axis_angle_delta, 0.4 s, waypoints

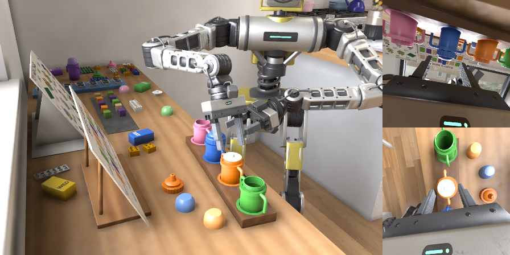R 548 -158 131, 33 23 -92, 56 -83 0, 56. L 414 -146 115, 43 -84 -32, 89 46 0, 67. Base. Camera 1357 -172 543, -90 -10 -42, -12 99 1

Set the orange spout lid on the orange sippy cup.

right position: 1.1 -7.2 0.2; rotation: -0.21 0.62 -0.76 16.7; gripper: 8.0
left position: 0.0 0.0 0.0
base: 0.0 0.0 0.0
